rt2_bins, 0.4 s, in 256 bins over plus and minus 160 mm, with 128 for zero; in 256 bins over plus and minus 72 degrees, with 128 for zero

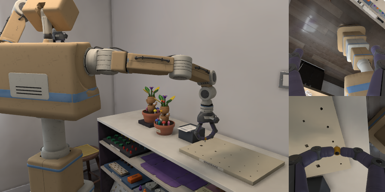R 280 -660 113, 0 0 -100, -60 80 0, 8, tips 0 -12 129, 0 12 130. L 403 246 505, 0 0 -100, 0 -100 0, 126, tips 0 75 146, 0 -74 147. Base. Camera -866 -732 565, 93 31 -20, 32 -95 -1

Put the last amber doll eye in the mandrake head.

0 127 129 129 128 128 128 255 128 128 128 128 128 128 127 129 128 128 128 128 0 128 128 128 128 128 128 107 195 139
